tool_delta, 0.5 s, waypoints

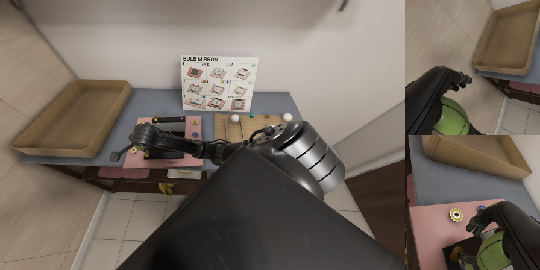R -271 548 304, 0 100 0, -72 0 69, 36, tips 15 21 125, 24 72 125, 7 73 125, -10 40 66, -21 39 60. L -487 169 40, 0 100 0, 70 0 -72, 96, tips 15 12 123, 21 -106 124, 4 -106 125, -13 -107 122, -28 -104 102. Base. Head -44 55. Camera 619, 0 82 57, 100 0 0

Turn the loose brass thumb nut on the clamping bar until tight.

R502481504500500560501t500500500i500500500m500500500r500500500l500500500 L500500500 B500500500 E501500
